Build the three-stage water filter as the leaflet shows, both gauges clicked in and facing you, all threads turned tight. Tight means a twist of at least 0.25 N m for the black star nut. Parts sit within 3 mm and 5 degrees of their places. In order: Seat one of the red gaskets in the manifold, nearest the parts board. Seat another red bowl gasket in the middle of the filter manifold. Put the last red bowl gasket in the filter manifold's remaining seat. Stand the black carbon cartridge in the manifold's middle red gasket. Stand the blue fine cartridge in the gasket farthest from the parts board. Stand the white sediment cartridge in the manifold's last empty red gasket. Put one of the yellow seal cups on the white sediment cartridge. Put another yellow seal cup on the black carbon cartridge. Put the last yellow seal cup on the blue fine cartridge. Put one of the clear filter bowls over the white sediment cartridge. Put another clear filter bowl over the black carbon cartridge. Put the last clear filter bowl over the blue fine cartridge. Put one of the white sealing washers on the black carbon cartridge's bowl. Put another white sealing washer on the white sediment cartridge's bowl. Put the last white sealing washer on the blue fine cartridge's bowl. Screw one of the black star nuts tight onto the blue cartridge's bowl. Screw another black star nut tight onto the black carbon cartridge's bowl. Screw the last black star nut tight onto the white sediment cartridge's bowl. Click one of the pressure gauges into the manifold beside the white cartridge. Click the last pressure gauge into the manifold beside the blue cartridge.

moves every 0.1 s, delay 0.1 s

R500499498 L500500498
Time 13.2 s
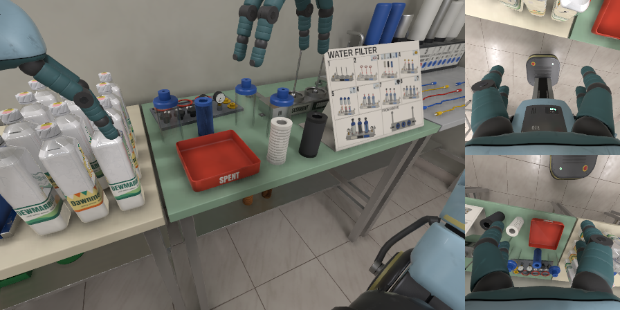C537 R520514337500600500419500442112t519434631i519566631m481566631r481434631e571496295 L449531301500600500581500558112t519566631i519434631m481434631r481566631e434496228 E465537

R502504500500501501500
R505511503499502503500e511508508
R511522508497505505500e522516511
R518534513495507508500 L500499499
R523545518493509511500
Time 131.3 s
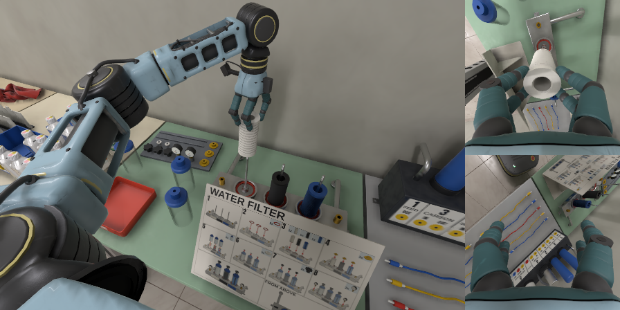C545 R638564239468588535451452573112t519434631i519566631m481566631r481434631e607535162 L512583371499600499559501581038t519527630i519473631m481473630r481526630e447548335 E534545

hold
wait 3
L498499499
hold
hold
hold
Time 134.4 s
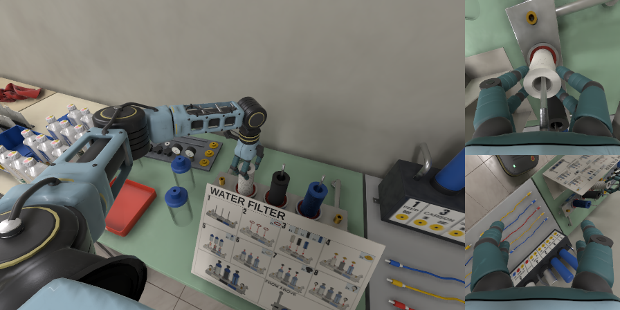C545 R638564239467588535451452573112t519434631i519566631m481566631r481434631e608535162 L512634371500600500559500580038t519527630i519473631m481473630r481526630e446566334 E534545

hold
Lt500493499i501511497m501512497r501489497
Lt500499500i500499500m500499500r500499500
Lt500502500i500498500m500498500r500502500
Lt500504500i500496500m500496500r500504500
Lt500508500i500493500m500493500r500508500
Lt500508500i500492500m500493500r500509500
Lt500505500i500495500r500507500
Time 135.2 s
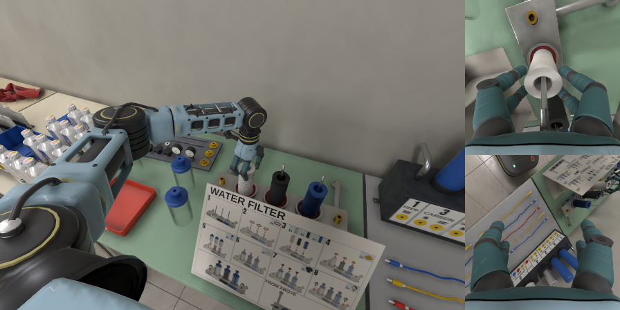C545 R638564239467588535451452573112t519434631i519566631m481566631r481434631e608535162 L512634371500600500559500580050t519533631i519467631m481468630r481532630e446566334 E534545

Lr500503500
Lt500500501m500499501r500501501
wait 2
L499494500
L499488500
L499479500
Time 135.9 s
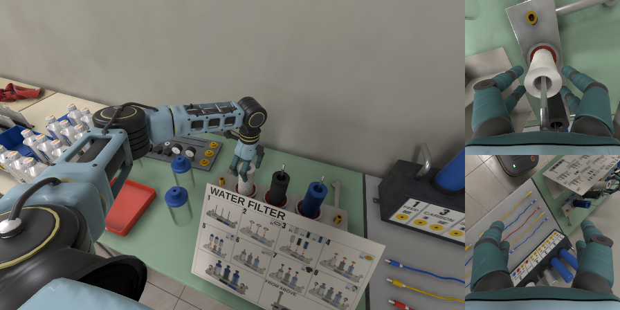C545 R638564239467588535451452573112t519434631i519566631m481566631r481434631e608535162 L512633371500600500559500580056t519536631i519464631m481464631r481536631e446566334 E534545

L498471499
L499460499
L499451499t500494500i500506501m500506500r500494500
L499447500t500498499i500502500m500502499r500498499
L498449499t500493499i500511499m500511498r500489498
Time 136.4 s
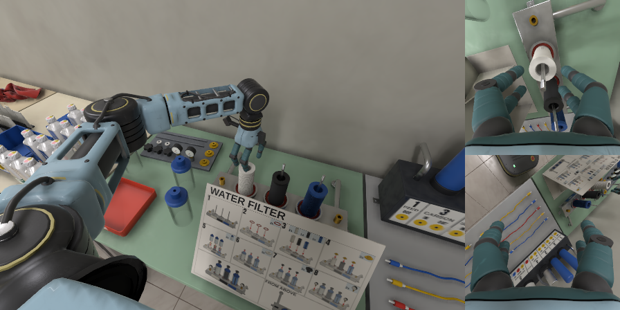C545 R638564239467588535451452573112t519434631i519566631m481566631r481434631e608535162 L512619371500600500559500580052t519534631i519466631m481466631r481534631e445562334 E534545

L499459499t500495500i500505500m500505500r500495500
L499469499i500505500m500505500r500495500e502487501
L499482500t500495501i500504501m500504501r500496501e503491501
Lt500495499i500507499m500507499r500493499e503494501
Lt500489497i500517496m500517496r500483496
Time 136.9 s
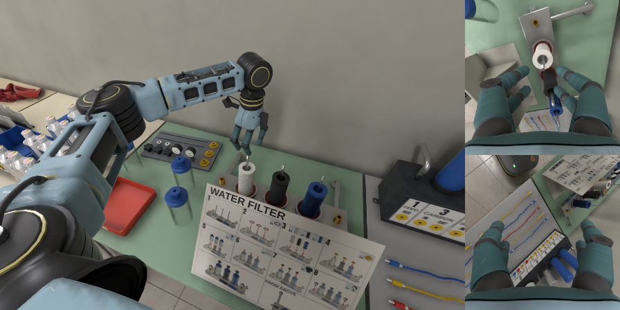C545 R638564239467588535451452573112t519434631i519566631m481566631r481434631e608535162 L512605371500600500559500580037t519527631i519474631m481473631r481527631e445556335 E534545

Lt500499500i500501500m500501500r500499500
Li500496501
hold
Lm500496501r500504501 B501504500
B504515500
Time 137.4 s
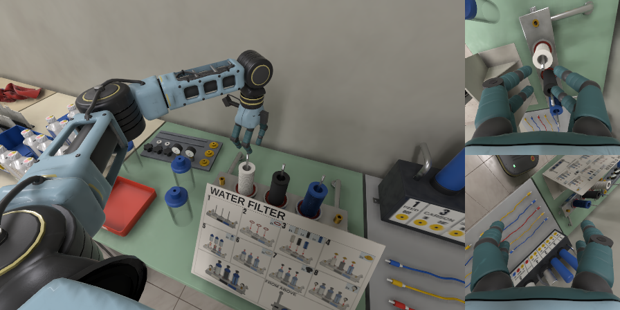C545 R638564239467588535451452573112t519434631i519566631m481566631r481434631e608535162 L512605372500600500559500580032t519524631i519476631m481477631r481523631e445555335 E534545

B509531499
Lm500499500 B513544499
B514551499
B514550500
B512542500
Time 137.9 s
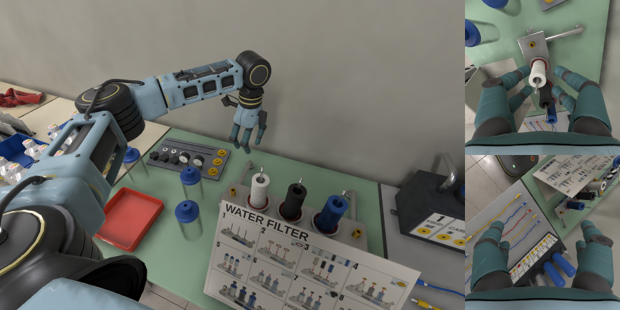C545 R637564239468588535451453573112t519434631i519566631m481566631r481434631e610535160 L512605372500600499559500581033t519525631i519475631m481475631r481524631e447556332 E534545

L503496493 B508528499
B504512499
B507504500
B517506500
B530512500
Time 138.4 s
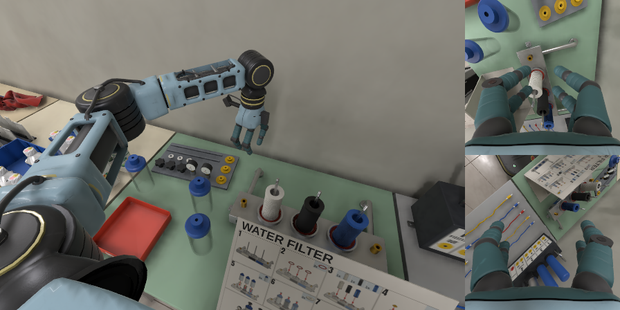C545 R638564239468587536451452573112t519434631i519566631m481566631r481434631e608535163 L513604371500600500560500580033t519525631i519475631m481475631r481524631e445556335 E534545

B540517500
B546520501
B547521500
B544519500
B536515500
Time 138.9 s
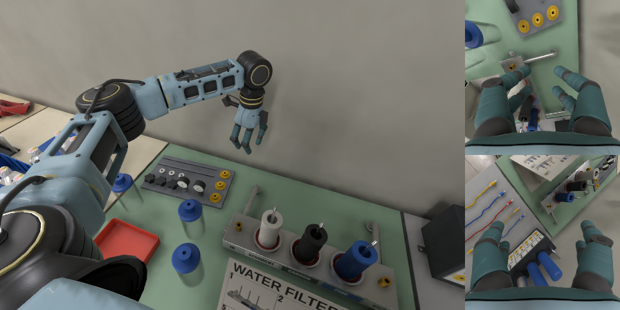C546 R638564239467588535451453573112t519434631i519566631m481566631r481434631e608535158 L513606371500600499559501580033t519525631i519475631m481475631r481524631e445555330 E534545

B526510500
B513505500
hold
hold
hold
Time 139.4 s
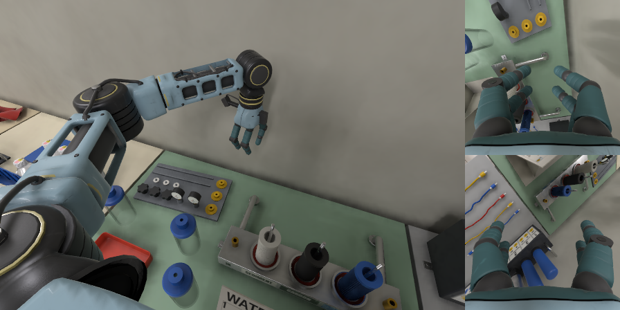C545 R638564238468588535451452573112t519434631i519566631m481566631r481434631e607534161 L512605371500600500559500580033t519525631i519475631m481475631r481524631e444555334 E534545

hold
hold
hold
hold
hold
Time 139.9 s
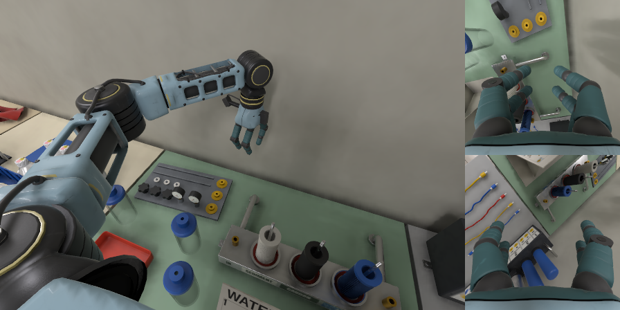C545 R638564239467588535451452573112t519434631i519566631m481566631r481434631e608535162 L512605371500600500560500580033t519525631i519475631m481475631r481524631e445555335 E534545

hold
hold
hold
hold
E488506
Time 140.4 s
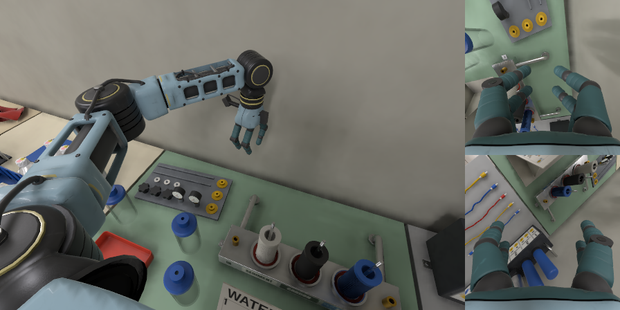C545 R638564239467588535451452573112t519434631i519566631m481566631r481434631e608535162 L512605371500600500559500580033t519525631i519475631m481475631r481524631e445555335 E534545

E462519
E434533
E419541
E427537
E453524
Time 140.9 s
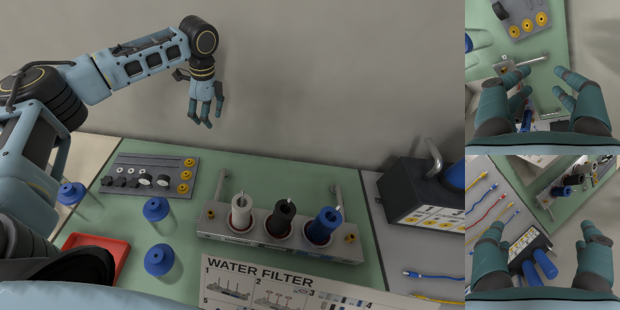C553 R632562274460588526434452558112t519434631i519566631m481566631r481434631e622533193 L477602371500600500537500593033t519525631i519475631m481475631r481524631e420553319 E520552

hold
hold
hold
hold
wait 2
L494499501500497500500
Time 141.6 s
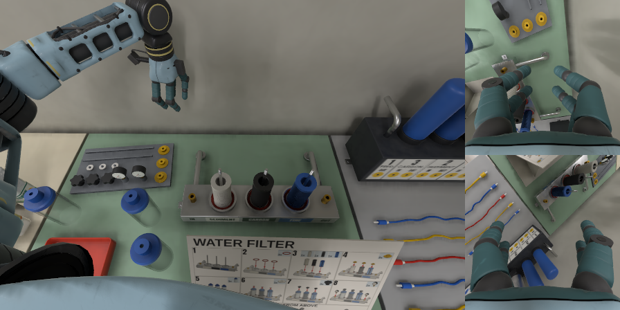C556 R626561290457588521428452550112t519434631i519566631m481566631r481434631e625532208 L460601368500600500526500597033t519525631i519475631m481475631r481524631e411552309 E513556

L487500502500493500500
L477501505500488500500
L469504508500483500500
L462512511500479500500
L458522512500477500500
